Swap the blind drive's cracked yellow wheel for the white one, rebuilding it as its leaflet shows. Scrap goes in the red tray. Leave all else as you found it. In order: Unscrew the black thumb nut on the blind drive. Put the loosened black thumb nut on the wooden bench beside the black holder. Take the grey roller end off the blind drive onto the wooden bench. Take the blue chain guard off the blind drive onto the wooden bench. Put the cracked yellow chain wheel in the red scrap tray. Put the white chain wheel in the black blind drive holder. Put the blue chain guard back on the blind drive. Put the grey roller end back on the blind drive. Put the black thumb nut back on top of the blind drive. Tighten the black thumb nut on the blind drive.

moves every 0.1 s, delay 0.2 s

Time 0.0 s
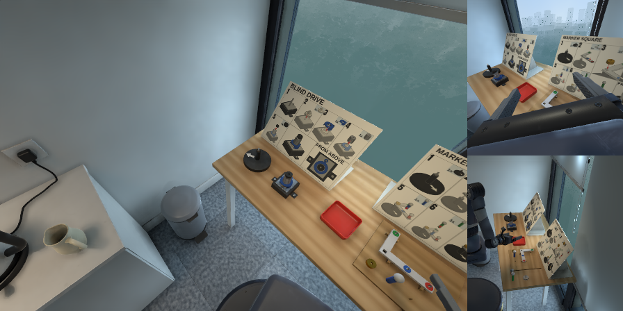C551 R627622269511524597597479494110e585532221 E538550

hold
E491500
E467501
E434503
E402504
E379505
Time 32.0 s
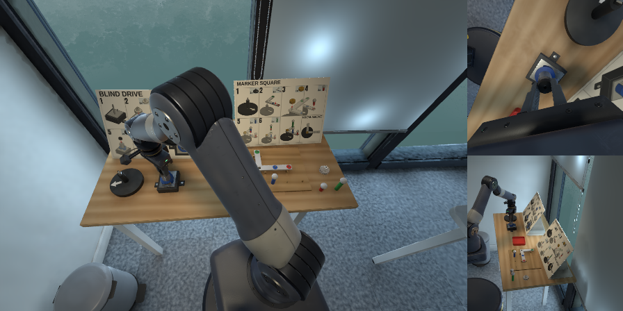C553 R435659348500600499408500539025e487547306 E486552

R501498500502444500500
R501498500502445500500
R501498500501445500500
R501498500501444500500
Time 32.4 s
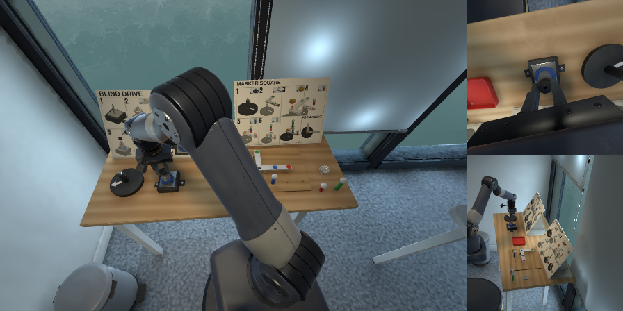C553 R435659348500600500409500458025e487547306 E486552

R501498500501445500500
R501498500501446500500
R502498500501445500500
R502498500501445500500
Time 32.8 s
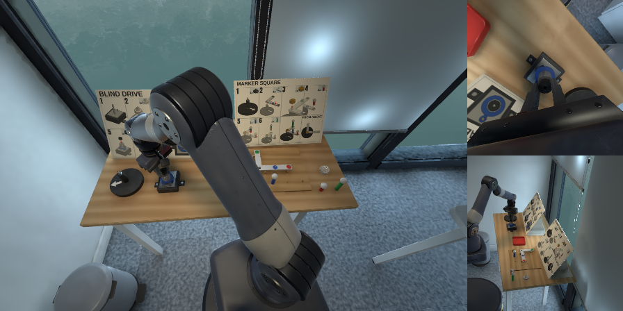C553 R435659348500600499471499404025e487547306 E486552

R502497500502444500500
R502497500502445500500
R502497500501445500500
R502497500501445499500
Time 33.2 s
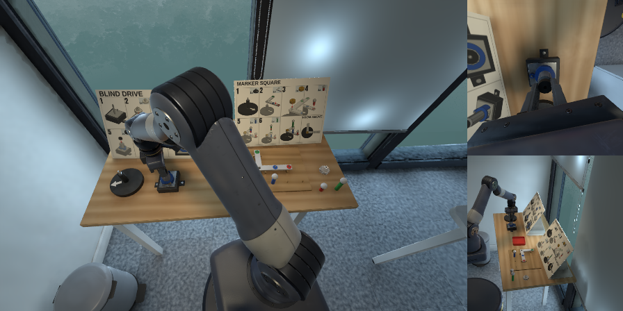C553 R435658348500600499551499414025e487547306 E486552

R502497500502445500500
R501497500502444500500
R501497500501444500500
R501497500501448500500
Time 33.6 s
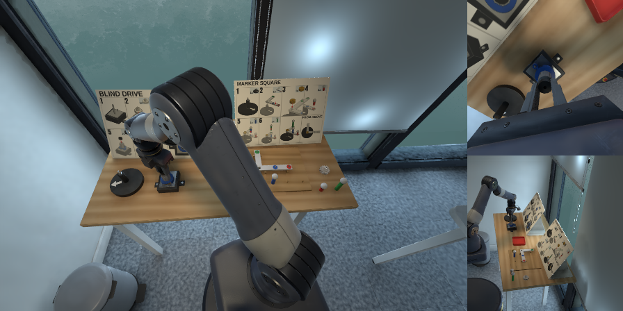C553 R435658348500600499598500480025e487547306 E486552

R502497500501456500500
R502497500501466500500
R502497500501482500500
hold
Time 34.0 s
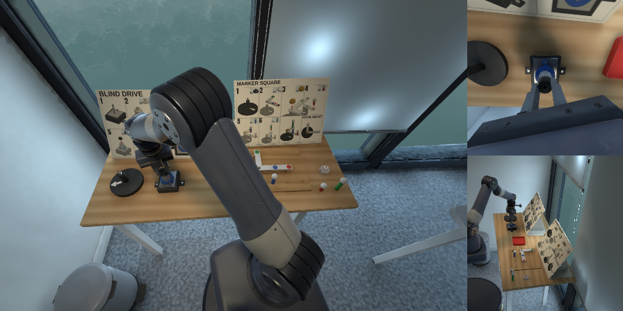C553 R435658348500600499586500550025e487547306 E486552

hold
R501499499500500500500
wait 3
R501499500500500500515
R501499500500500500509
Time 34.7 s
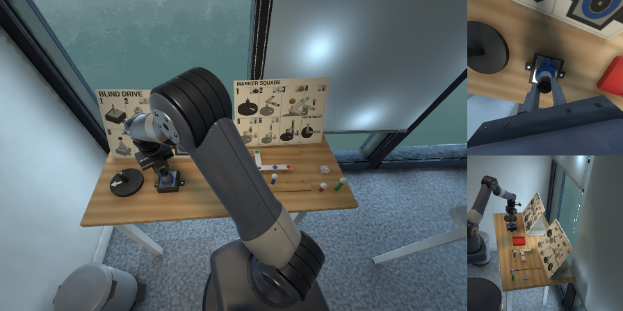C553 R435658348500600499581500559025e487547306 E486552

hold
hold
R501499499500502500500
R501498499501515500500
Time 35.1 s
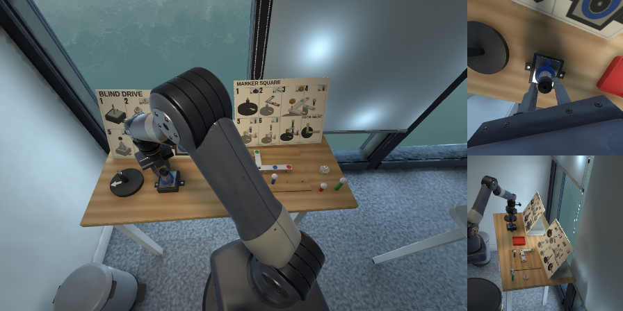C553 R435658348501600499581500559034e487547306 E486552

R502498500501531501500
R502498500500544501500
R502499500499551501500
R501499499499554500500
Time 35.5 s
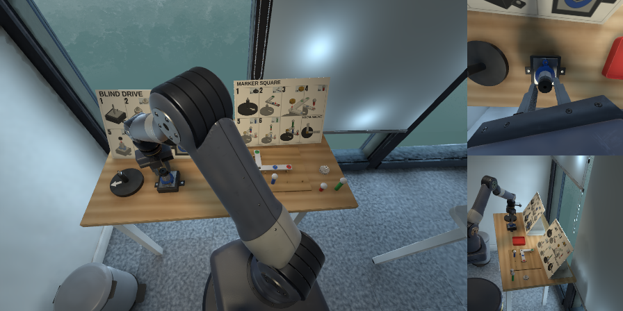C553 R436658349500600500598500521034e487546305 E486552

R501500499499555500500
R501500500500555500500
R501499500500555500500
R501499499499555501500
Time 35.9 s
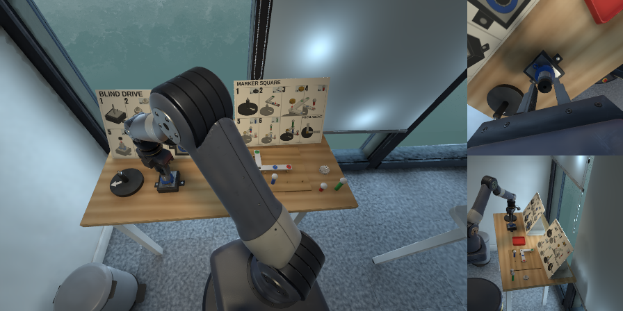C553 R436658348501600500582499443034e487547306 E486552

R501499499499555501500
R501499500500554500500
R501500500500555500500
R501500500499556501500
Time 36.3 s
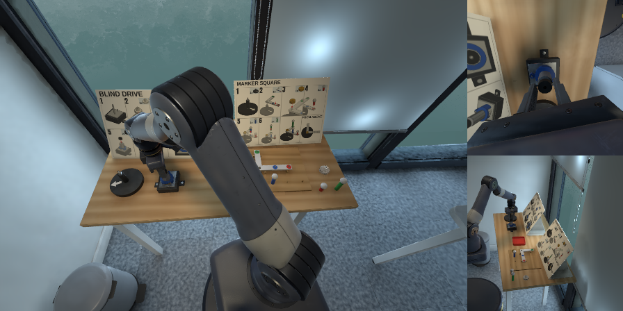C553 R435658348500600500513500401034e487547306 E486552

R501499500499555501500
R501499500500554501500
R501499499500554500500
R501500499499555500500
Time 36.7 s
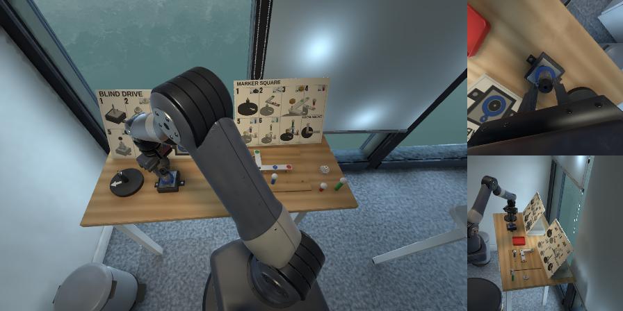C553 R435658349500600500435500424034e487547306 E486552

R501500500499555501500
R501499500500549501500
R501499499500540501500
R501499499500525500500
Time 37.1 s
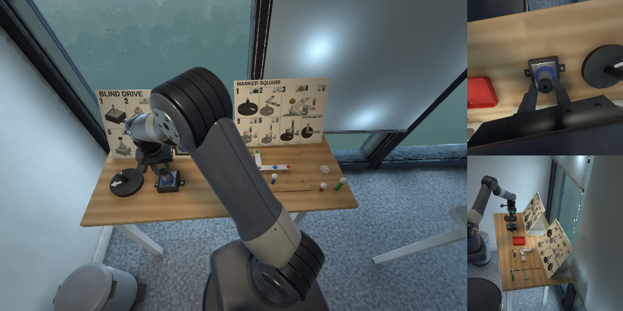C553 R435658349500600500400500494034e487547306 E486552

hold
hold
R501500500500500501487
hold
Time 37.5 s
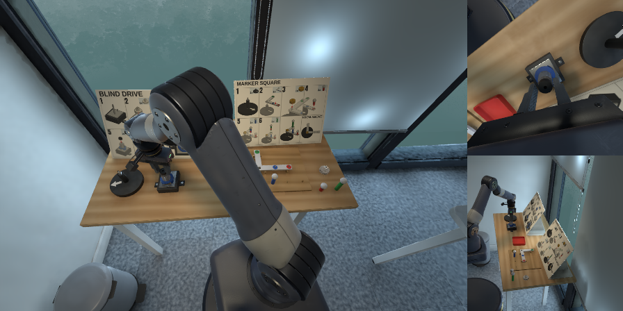C553 R435658348500600500401500516034e487547306 E486552

hold
hold
R501499499500498500500
R501499499500486500495
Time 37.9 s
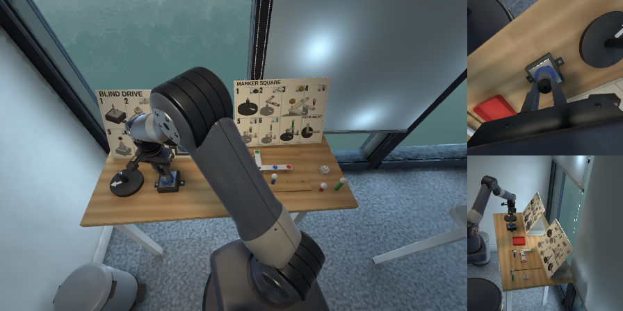C553 R435659348500600500401500516025e487547306 E486552

R501498499500472500500
R501498499500459500500
R502498499501450500500
R502498500501445499500
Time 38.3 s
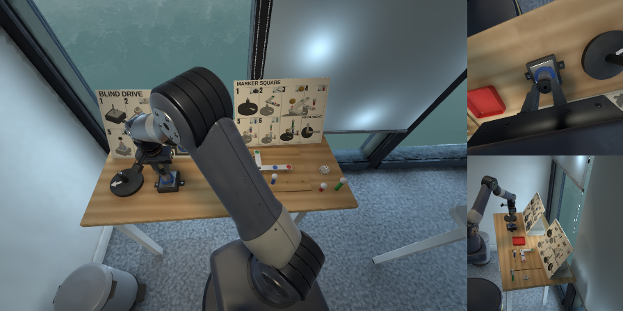C553 R435659348500600500402499478025e487547306 E486552

R502498500501444499500
R502498499501445500500
R502498499501446499500
R502498500501445499500
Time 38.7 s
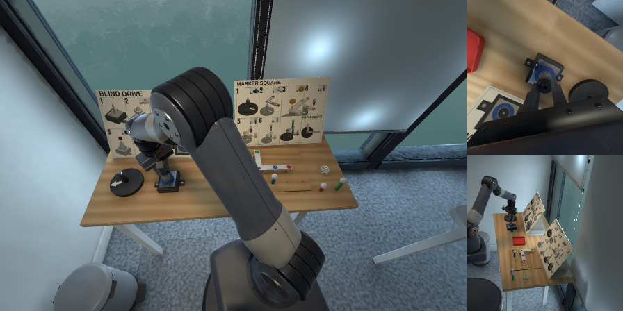C553 R435659348499600499451499413025e487547306 E486552

R502497500501445499500
R502497500502445499500
R502497500502445500500
R502497500501445500500
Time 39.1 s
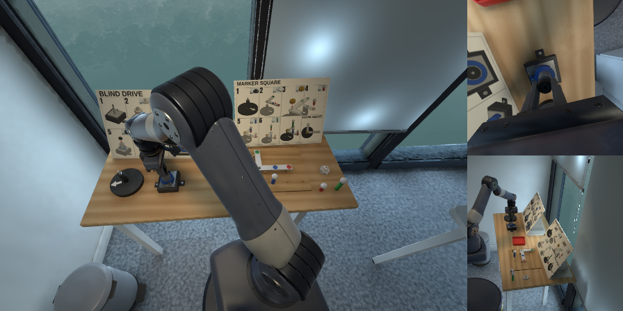C553 R435658348500600499531499405025e487547306 E486552

R502497500501444500500
R502497500502445500500
R502497500502445500500
R502497500502446500500
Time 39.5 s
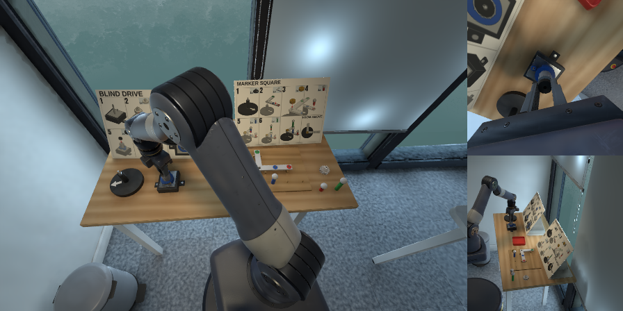C553 R435658348500600499592499460025e487547306 E486552

R501497500501446500500
R501498500501452499500
R501499500501461499500
R501499500500478500500
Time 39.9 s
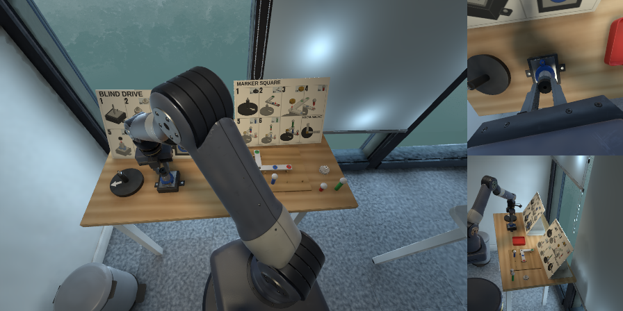C553 R435658349500600500593500537025e487546305 E486552

R501499500500492500500
hold
hold
R501493499
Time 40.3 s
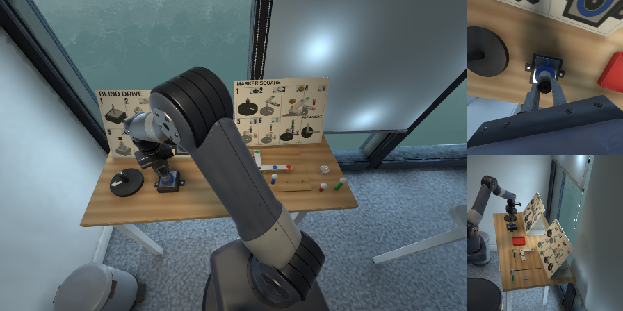C553 R435658349501600500584499555025e487546305 E486552

R501487500
R498485503
R493490506500501500500
R487503511500503500500
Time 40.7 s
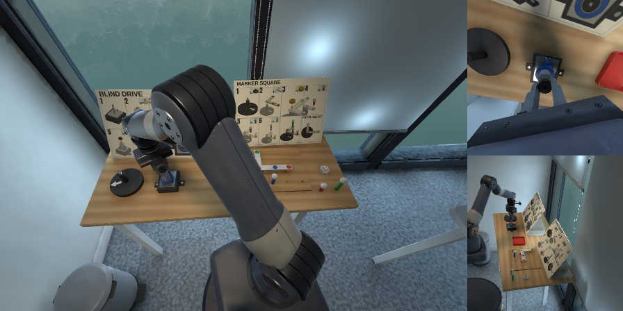C553 R435654349501600500584499554025e488545304 E486552

R481517516500504500500
R476527522500505501500
R472532525500505501500
R474534523500505501500
